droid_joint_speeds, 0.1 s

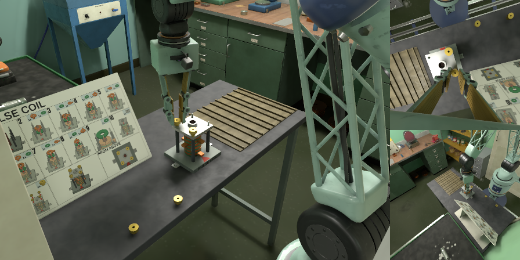R joints 22 17 119 0 44 -166, 577 -215 154, 0 0 -100, 58 81 0, 23. Torso joints 16. Base. Camera 57 509 693, 44 -71 -55, -85 -53 0

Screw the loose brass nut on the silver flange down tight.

[0.00, 0.02, 0.00, 0.01, -0.01, 0.68, 0.92, 0.000, 0.000, 0.000, 0.00]
